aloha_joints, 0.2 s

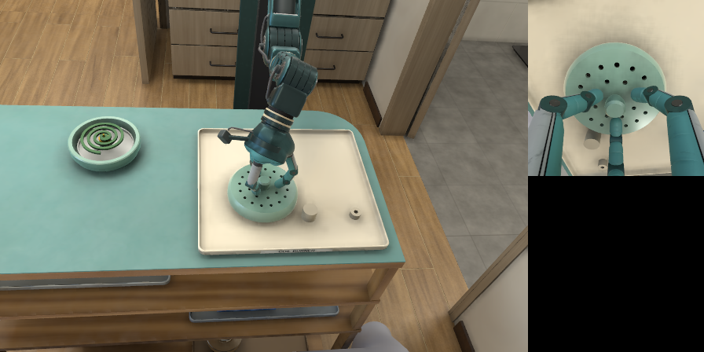R joints -8 37 81 -21 -84 -150, 620 33 874, 0 0 -100, -90 44 0, 45, tips 0 -29 152, 27 16 152, -27 16 153. Torso joints 627. Base. Camera 1270 21 1609, -67 1 -74, -10 99 10
[-0.135, 0.650, 1.415, -0.373, -1.468, -2.625, 0.30, 0.000, -0.029, 0.152, 0.027, 0.016, 0.152, -0.027, 0.016, 0.153, 0.627, 0.000, 0.000, 0.000]

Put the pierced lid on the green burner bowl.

[-0.135, 0.649, 1.417, -0.373, -1.468, -2.626, 0.16, 0.000, -0.017, 0.152, 0.017, 0.010, 0.152, -0.016, 0.010, 0.153, 0.627, 0.000, 0.000, 0.000]
